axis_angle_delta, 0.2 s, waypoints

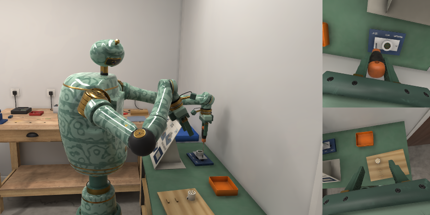R 439 -198 353, 47 12 -88, 25 -97 0, 62. L 598 247 204, 1 1 -100, -11 99 1, 33. Base. Camera 305 -1270 686, 1 98 -21, 100 -1 4

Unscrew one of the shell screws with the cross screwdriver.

right position: 0.0 0.0 0.0
left position: 0.0 -0.1 -0.3; rotation: 0.14 -0.41 -0.90 0.3; gripper: 0.0
base: 0.0 0.0 0.0
